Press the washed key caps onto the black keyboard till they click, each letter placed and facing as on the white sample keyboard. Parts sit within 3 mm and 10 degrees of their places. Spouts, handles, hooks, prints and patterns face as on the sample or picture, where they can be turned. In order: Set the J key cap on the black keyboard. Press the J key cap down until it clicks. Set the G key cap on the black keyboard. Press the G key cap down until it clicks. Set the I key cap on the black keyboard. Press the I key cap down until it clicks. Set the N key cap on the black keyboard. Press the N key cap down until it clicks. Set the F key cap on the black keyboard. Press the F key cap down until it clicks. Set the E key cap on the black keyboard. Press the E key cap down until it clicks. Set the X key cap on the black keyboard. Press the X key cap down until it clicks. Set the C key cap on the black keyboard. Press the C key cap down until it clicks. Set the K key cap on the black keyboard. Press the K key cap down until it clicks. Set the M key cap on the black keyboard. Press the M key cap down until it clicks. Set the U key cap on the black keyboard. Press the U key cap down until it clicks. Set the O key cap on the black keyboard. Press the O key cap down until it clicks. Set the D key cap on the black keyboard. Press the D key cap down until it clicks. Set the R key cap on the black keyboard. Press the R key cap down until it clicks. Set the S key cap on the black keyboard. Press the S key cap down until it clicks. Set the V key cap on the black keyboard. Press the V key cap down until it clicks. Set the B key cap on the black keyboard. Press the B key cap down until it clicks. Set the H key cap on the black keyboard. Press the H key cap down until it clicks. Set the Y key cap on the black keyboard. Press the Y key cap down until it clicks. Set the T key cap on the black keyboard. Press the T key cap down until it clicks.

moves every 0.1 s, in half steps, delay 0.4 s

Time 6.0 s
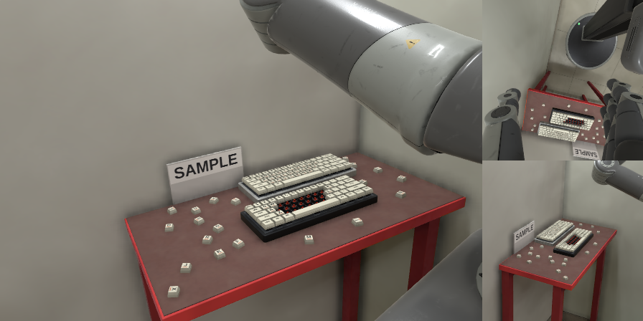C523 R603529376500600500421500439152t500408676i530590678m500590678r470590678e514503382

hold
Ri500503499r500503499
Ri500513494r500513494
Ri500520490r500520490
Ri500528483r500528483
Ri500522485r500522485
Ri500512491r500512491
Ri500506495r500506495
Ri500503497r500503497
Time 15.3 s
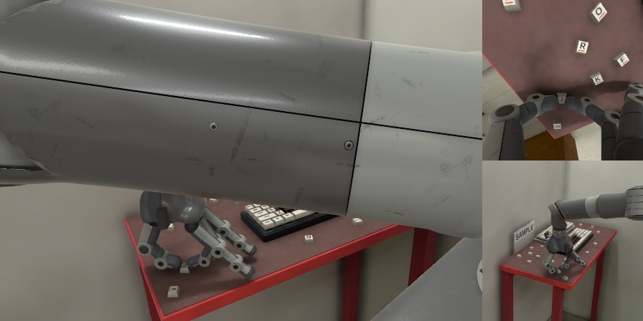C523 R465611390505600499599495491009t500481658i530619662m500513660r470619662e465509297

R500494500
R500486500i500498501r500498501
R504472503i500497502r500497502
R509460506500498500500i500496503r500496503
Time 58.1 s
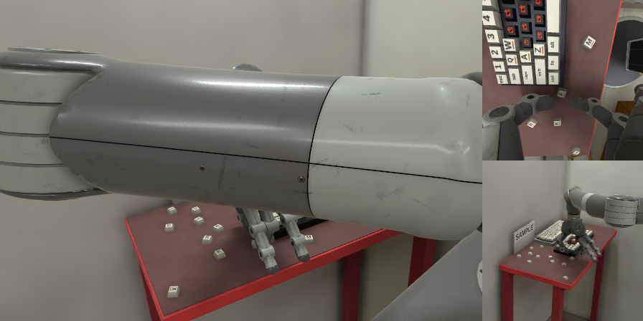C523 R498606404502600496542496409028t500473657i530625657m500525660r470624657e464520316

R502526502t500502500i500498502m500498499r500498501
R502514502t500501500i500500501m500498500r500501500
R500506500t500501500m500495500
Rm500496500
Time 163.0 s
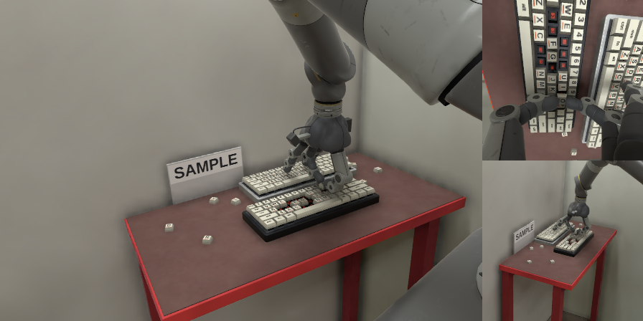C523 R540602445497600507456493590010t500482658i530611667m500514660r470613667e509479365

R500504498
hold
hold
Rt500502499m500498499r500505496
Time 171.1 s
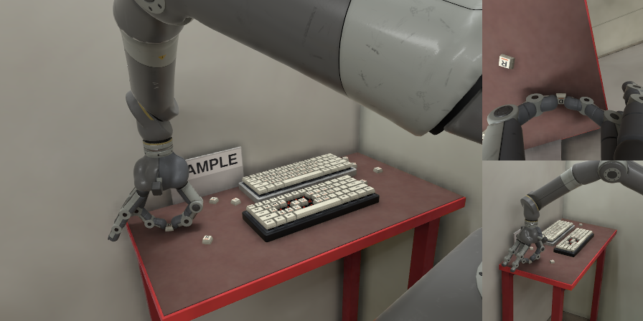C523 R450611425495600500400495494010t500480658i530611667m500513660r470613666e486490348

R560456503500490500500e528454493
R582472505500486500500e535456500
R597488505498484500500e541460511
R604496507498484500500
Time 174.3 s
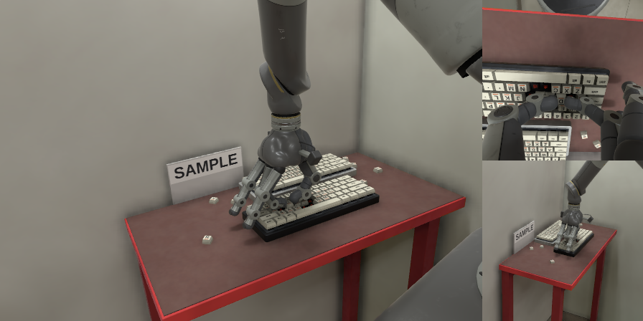C523 R517604428498600499410498456010t500480658i530611667m500512660r470613666e515466357

R500498500t500488502i500510492r500509493
R500494500497500508500t500491502i500507494r500506494
R500492500493500515500t500494501i500504496r500503497
R502492500493500517500t500500499i500503497r500503497
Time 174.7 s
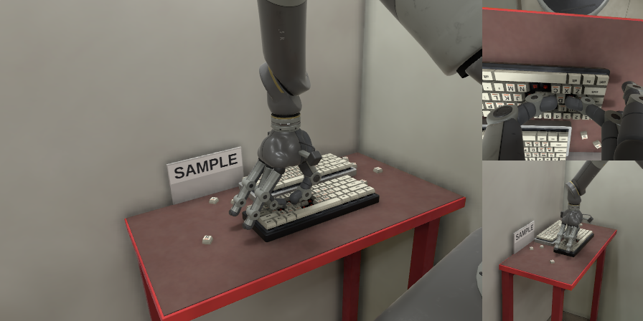C523 R517604428498600499410498456015t500478658i530612667m500516660r470614666e515466358

R500494500494500513500t500505499r500503497
R498496500497500508500t500506499
Ri500503497r500503497
Rt500503500i500503497r500503497
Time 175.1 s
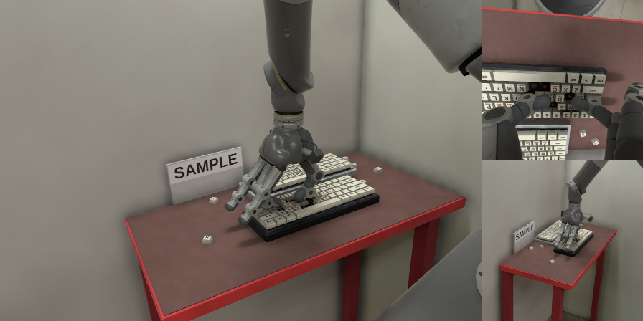C523 R517603428493600497410492456035t500467659i530619662m500525660r470620661e519465359

Rr500503497
R498500500i500505496
R487500494r500506494
R474500489
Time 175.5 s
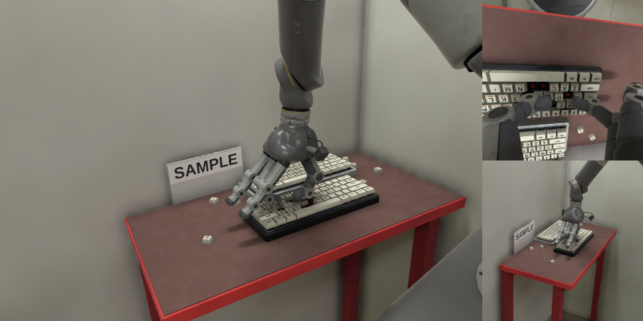C523 R516602428487599494411486457031t500471658i530617663m500525660r470619662e523465361

R474502489i500505496
R483504493i500504496
R494512497498500502500
R500520498i500504496
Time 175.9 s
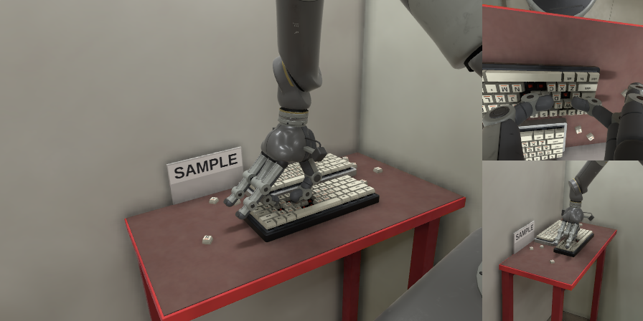C523 R515602427487599494411485457029t500473658i530620662m500525660r470618663e522465361

R501530496497500504500e497516514
R499538494497500506500
R497538493t500497503
Rt500496505
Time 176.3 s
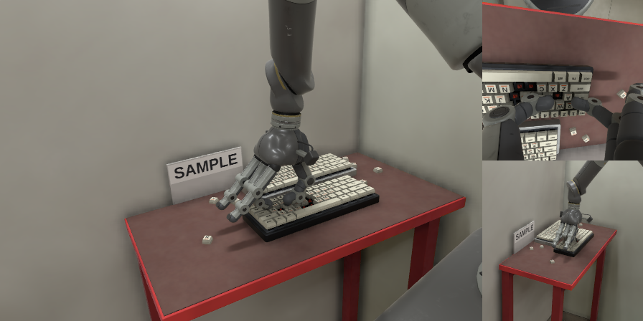C523 R512603426487599494411485457028t500474657i530620661m500525660r470619662e521465360

Rt500495506
Rt500494507
R495530493492500509500t500493507
R495510495493500507500t500492508
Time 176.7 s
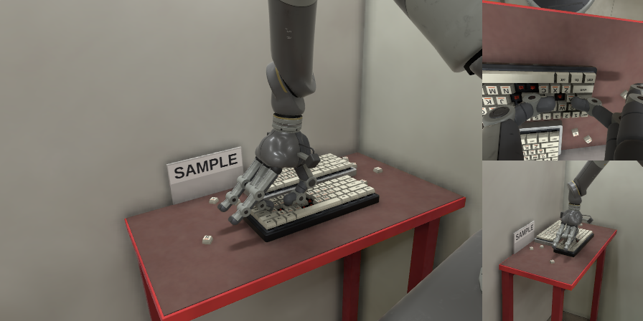C523 R512604426487599496411487457026t500476654i530621660m500525660r470619662e520466360

R493488495495500503500t500492508
R491478496497502504500t500493507
R487474494497508504500t500495504
R460478485498522500500t500502498
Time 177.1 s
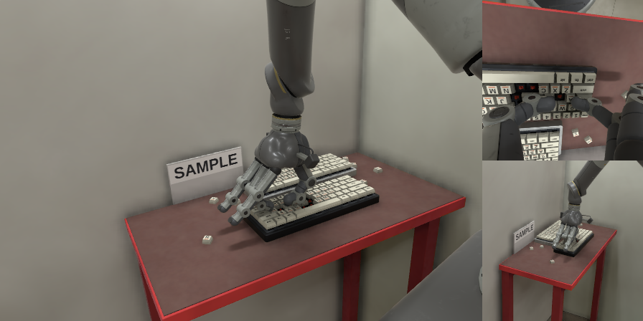C523 R512604426488599496411487457026t500476655i530621660m500525660r470619662e519466360

R429486475501534496500t500504496e453492455
R412492468503542494500e437500446
R409498465501544494500
R409502465501546494500
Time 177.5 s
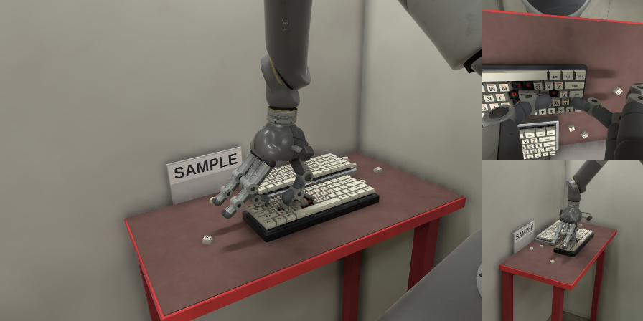C523 R509600425488599495409486462034t500468662i530621660m500525660r470619662e520464357

R411506465501544492500
R420514469499540494500
R435524476499532496500e445536468
R462534485500520498500i500505496
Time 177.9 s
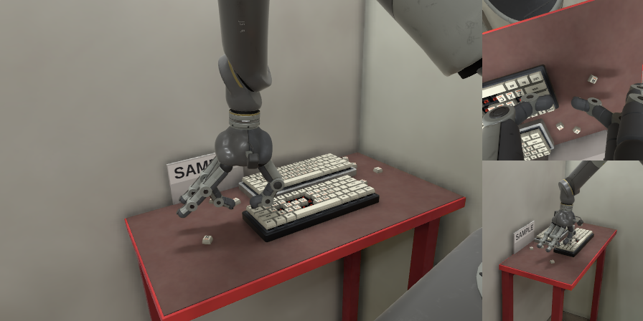C523 R490598418491600499401491492030t500472658i530621660m500525660r470619662e508463346

R481534492500508498500
R496522499500502500500i500503497
R500510500
hold
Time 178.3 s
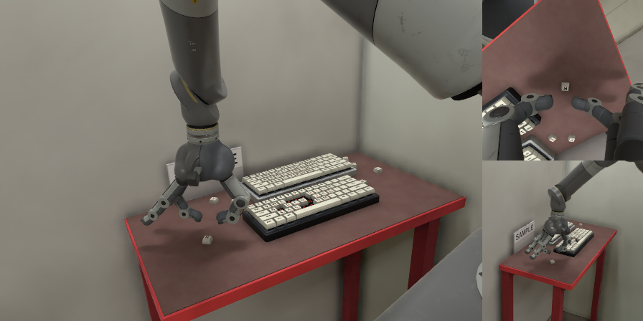C523 R474602412496600501402495520030t500472658i530621660m500525660r470619662e494470337

R500500500
hold
hold
R500516500t500504500m500496500
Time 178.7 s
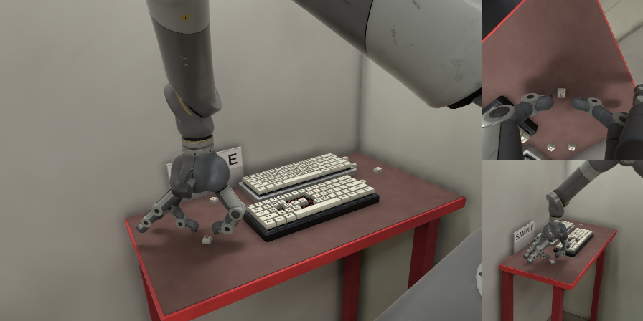C523 R473606411496600501403496522029t500473658i530625657m500525660r470619662e491473337

R502528500t500512500m500488500
R502526502
R500514502t500501499i500498502m500498499r500505496
Rt500499500i500500501m500497500r500506495
Rt500501500
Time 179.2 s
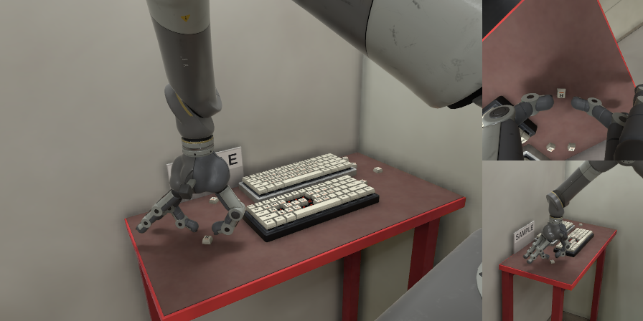C523 R473608411496600501403496522028t500473658i530625656m500524660r470619662e491474338

Rt500503500
Rt500502499m500499499
Rt500502498i500499501m500496498r500499501
Ri500497503r500496503
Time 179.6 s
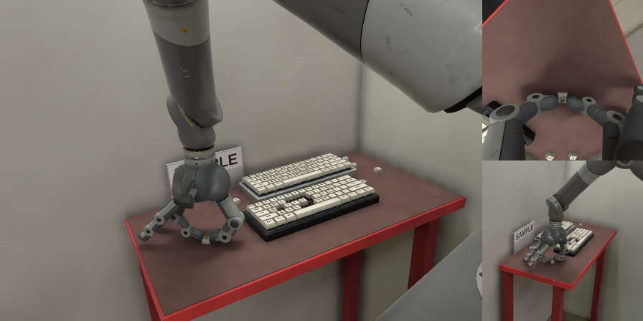C523 R473612412496600501403496522013t500480658i530625657m500516660r470621660e490476339

Ri500496504r500495505
Rt500502499i500495504r500495504
Rm500497499r500493505
Ri500498501
R500498500r500494504
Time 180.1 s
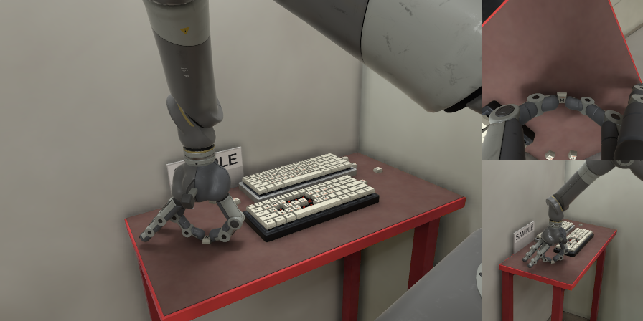C523 R473611412496600501403496522009t500481658i530622660m500514660r470621660e490476339

R500492500
R500486500i500504497r500497502
R504472501
R509460504500496500500
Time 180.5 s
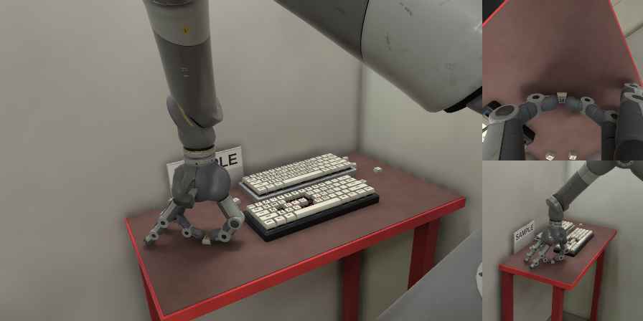C523 R473611412496600501403496522009t500481658i530613667m500514660r470614665e490476339

R524454513500490500500
R541456520500484500500
R556468528498476502500e535476521
R567484535498472502500
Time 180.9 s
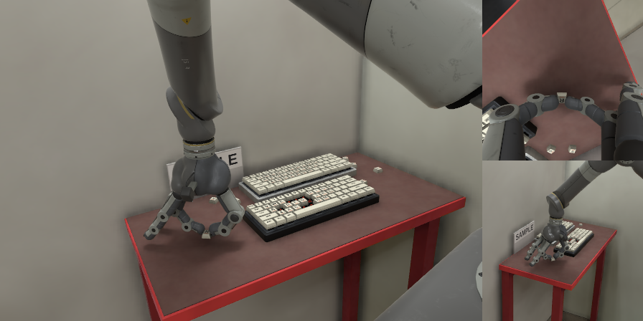C523 R473607412496600501403495522009t500481658i530613667m500514660r470611667e491474338

R570496537500470500500
R570498537500470500500
R571500535500470502500
R573500536500470502500
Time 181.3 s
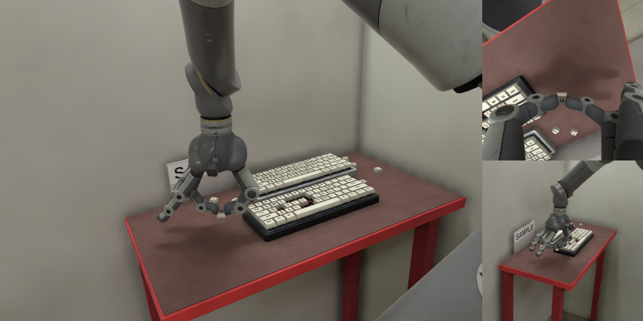C523 R483599417495600500400495507009t500481658i530614666m500514660r470611667e498467340

R572500538500470500500e538500537
R568500537500470500500e534504535
R561504532500474500500e532506534
R554508526500478500500e531506530
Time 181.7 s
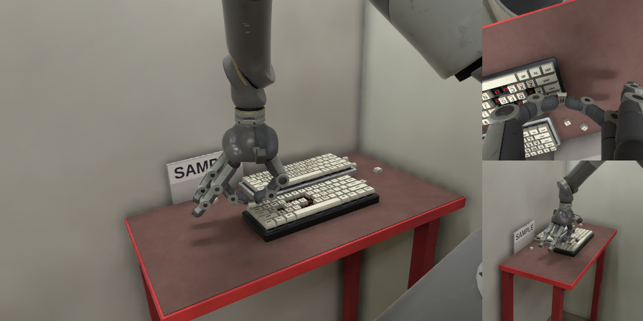C523 R499598425494600499402494483009t500481658i530614666m500514660r470611667e508465349

R539512519500484500500e522508524
R524518511500490500500e511510518
R511514506e502508511
R502506502
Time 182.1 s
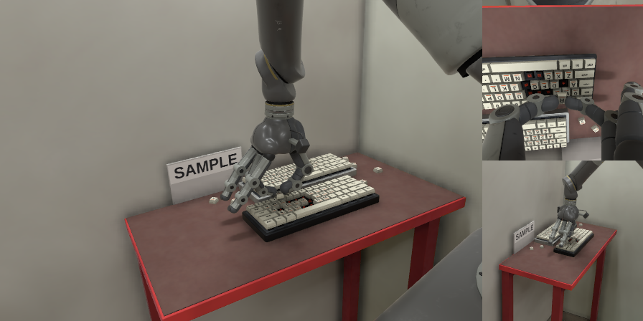C523 R514599432494600497408493463009t500481658i530614666m500514660r470611667e516466358

hold
hold
hold
R500506500
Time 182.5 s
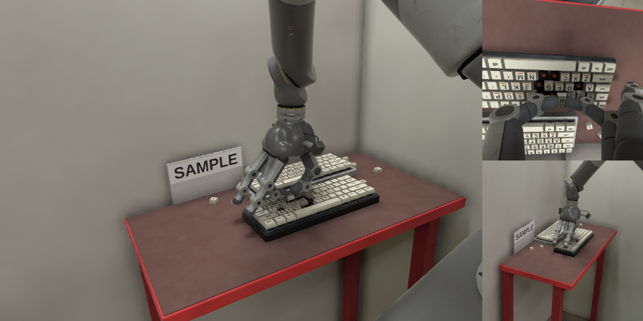C523 R518602435494600497410493457009t500481658i530614666m500514660r470611667e519468362

R500510500
R500510500
R500506500
hold
hold
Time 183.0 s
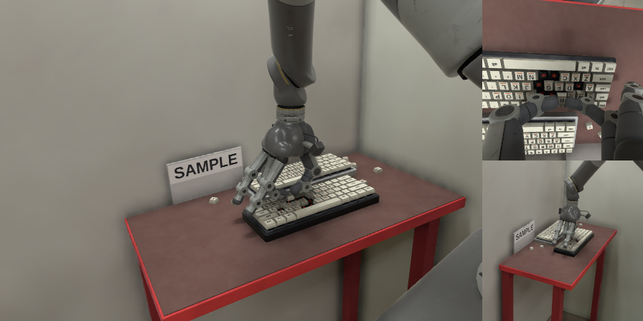C523 R518602434494600497410493457009t500481658i530614666m500514660r470611667e519468362

hold
R500502500t500501500i500501499m500498499
Rt500501500i500501500m500499500
Rt500498500i500501500m500502500
Rt500497500m500503500
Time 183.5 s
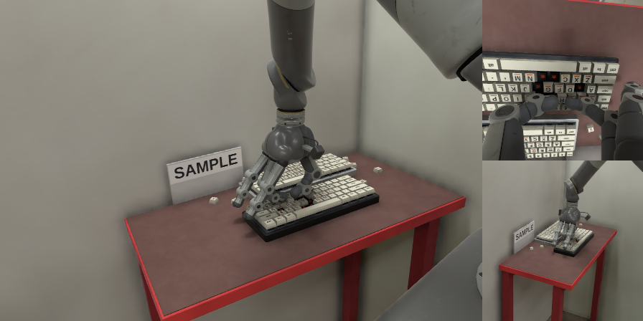C523 R518604434494600497410493457009t500481658i530614666m500514660r470611667e519469363

Rt500494500i500502499m500507500r500502499
R500498500500500502500t500492500i500505496m500510500r500507495
R500494500497500506500t500494500i500507494r500510493
R498490500496500509500i500508493r500510493
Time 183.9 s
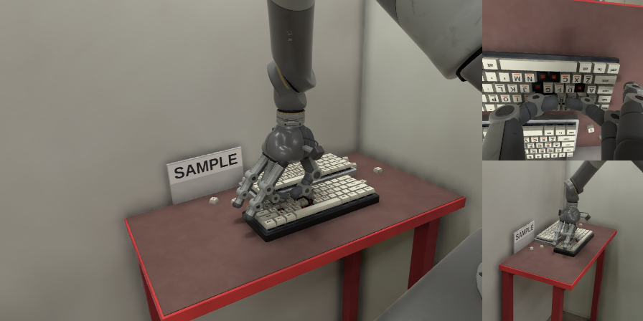C523 R518604434494600497410493457010t500481658i530614666m500514660r470611667e519469363

R498490500496500509500i500506495r500506495
R500492498497500508500i500504496r500503497
Ri500502498r500503497
Rr500505496
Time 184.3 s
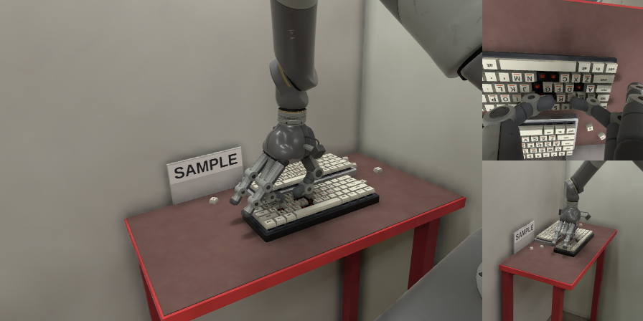C523 R518603434491600496410490457027t500474658i530619662m500524660r470620661e520469364

hold
R500500500r500503497
R498500500
R485500493
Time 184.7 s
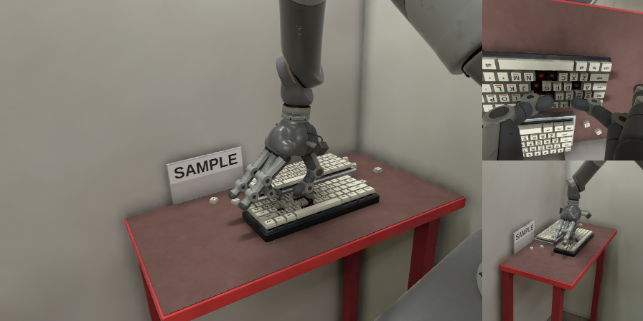C523 R518602434487599494411486457029t500473658i530624658m500525660r470621660e523468365

R474500487
R476502487
R483504491
R493510495500500502500
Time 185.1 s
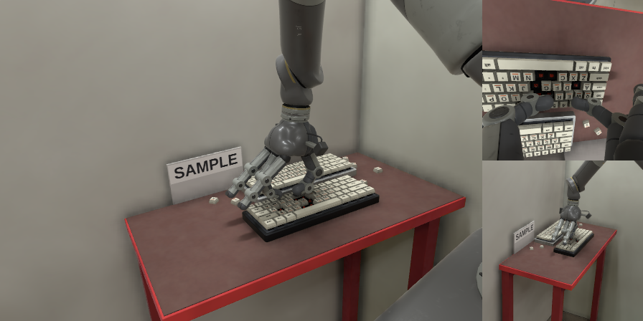C523 R517602434487599494411486457029t500472658i530624657m500525660r470625657e523468365

R498520498
R502530498497500504500
R499538496495500505500
R495536493
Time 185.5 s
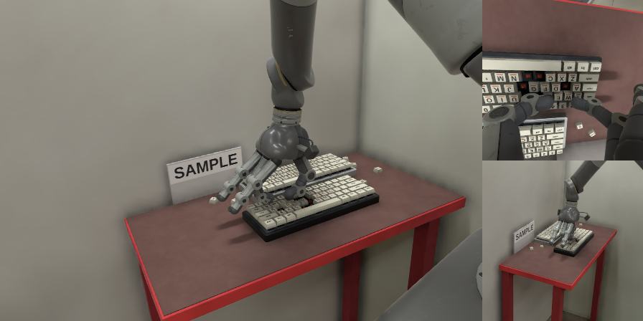C523 R513603432487599494411486457029t500473658i530624657m500525660r470625657e521467363

Rt500495507e494516511
Rt500493508
Rt500492509
R493526493t500491510
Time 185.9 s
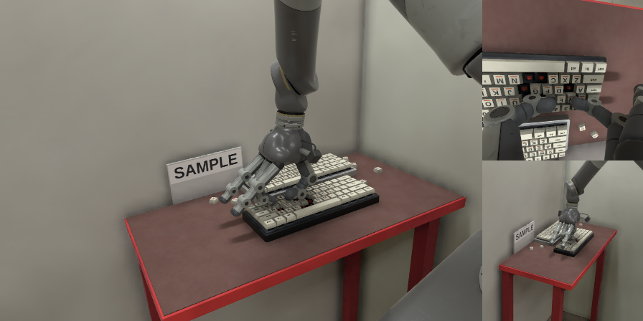C523 R514605432486599494411484458024t500477652i530624657m500525660r470625657e522469365

R493508493496498501500
R491486494498500500500t500490511
R492478497498504500500t500490510
R496478497498512500500
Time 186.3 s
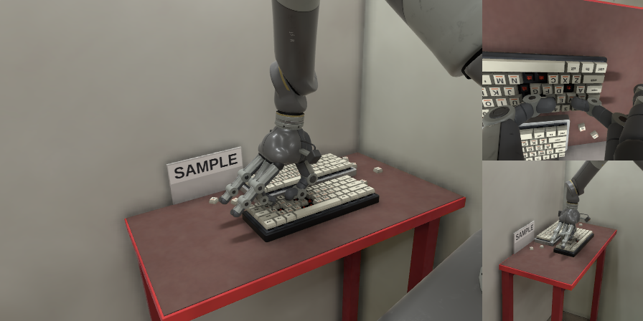C523 R514605432486599495411485457025t500477652i530624657m500525660r470625657e521469365

R489480494498528498500t500502498
R478486486497546493500t500505495
R473492483498556491500t500506494e451504467
R472496485496560491500
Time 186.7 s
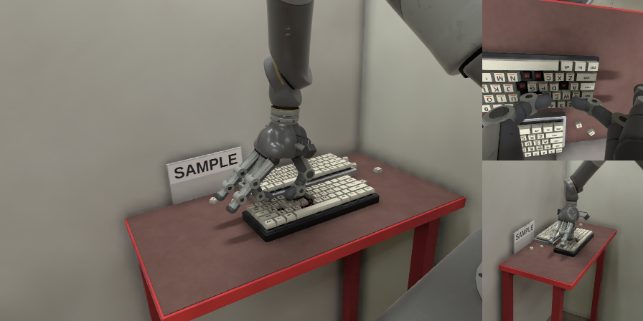C523 R512601431488599494410487459034t500468663i530624657m500525660r470625657e520467362

R472498485494562491500
R472500485494562491500
R472500485493560493500
R472502485493560493500e455524480
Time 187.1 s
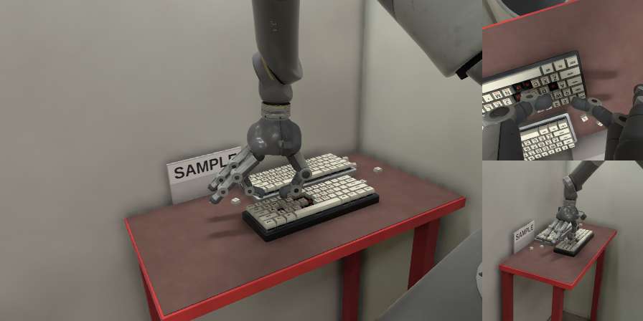C523 R508598429491600496401491494030t500471659i530624657m500525660r470625657e514466356

R474502485491562494500e457526482
R473502483489562496500
R474500485491562496500
R476500485490560498500
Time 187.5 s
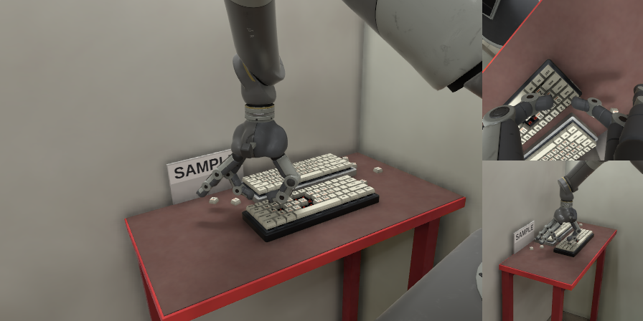C523 R502598425495600495409498541029t500472658i530624657m500525660r470625657e504469351

R476502485490554500500
R482504489492546501500e481518494
R487506492494534501500
R491510494496524501500
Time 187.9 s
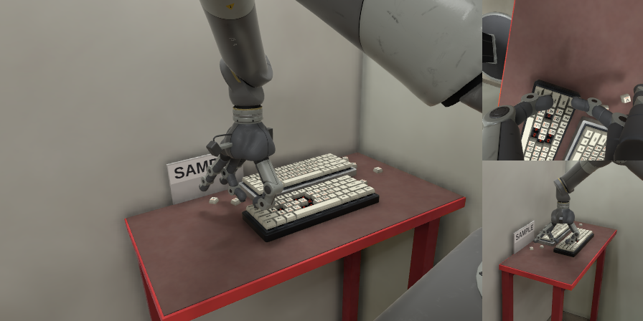C523 R496598422495599490439505579029t500472658i530624657m500525660r470625657e496475347

R496508497
R500506498
R500502500500500500500
R500502500
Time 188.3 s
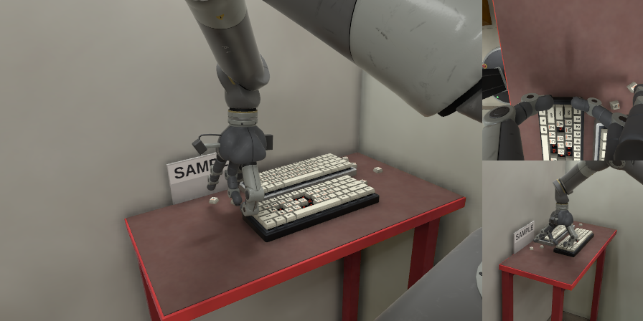C523 R492599419491599486466510594029t500472658i530624657m500525660r470625657e492478346

hold
R500500500
R500502500
R494516499
